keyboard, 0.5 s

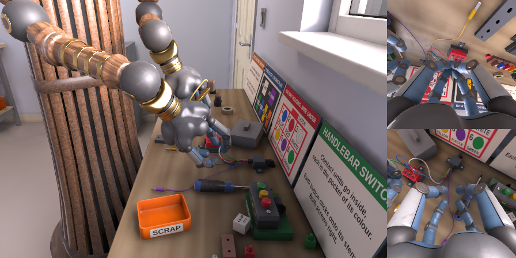R 49 362 634, 56 76 33, -11 46 -88, 36, tips 0 -28 179, 28 0 179, 0 28 179, -28 0 179. L 16 340 779, 41 91 9, -83 33 45, 5, tips 0 12 179, 12 0 179, 0 -13 179, -12 0 179. Base. Camera 1275, -1 43 90, 100 1 0

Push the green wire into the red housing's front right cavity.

R> d59 f7 w16 q6 L> d26 f25 w12 i5 q4 l11 x5
